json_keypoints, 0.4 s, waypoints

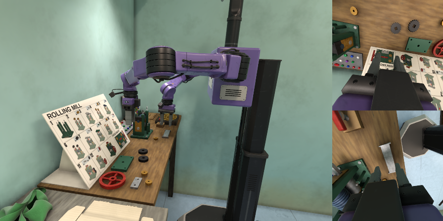R 363 -111 75, 1 1 -100, -99 11 -1, 43. L 509 130 153, 0 0 -100, 1 100 0, 39. Base. Camera 214 1000 452, 13 -96 -25, -99 -15 4
{"right": {"points": [361.8, -112.6, 194.9, 394.2, -114.8, 75.2, 331.8, -107.7, 74.7]}, "left": {"points": [509.3, 130.3, 272.5, 509.9, 159.6, 152.5, 509.1, 100.8, 152.5]}, "base": [0.0, 0.0, 0.000]}

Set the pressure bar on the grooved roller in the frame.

{"right": {"points": [354.5, -110.9, 165.2, 386.4, -111.3, 45.3, 323.6, -110.7, 45.1]}, "left": {"points": [509.2, 130.3, 272.7, 509.8, 159.6, 152.7, 508.9, 100.8, 152.7]}}
